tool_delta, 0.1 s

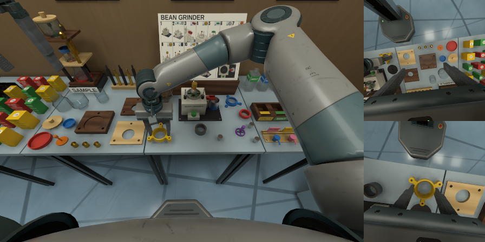R -98 499 322, 0 100 0, -100 0 -1, 68. L -411 193 342, 0 100 0, -100 0 -1, 128. Base. Camera 544, 0 79 61, 100 0 0

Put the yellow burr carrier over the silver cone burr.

R492494439500500500496 L500500500500500500500 B500500500
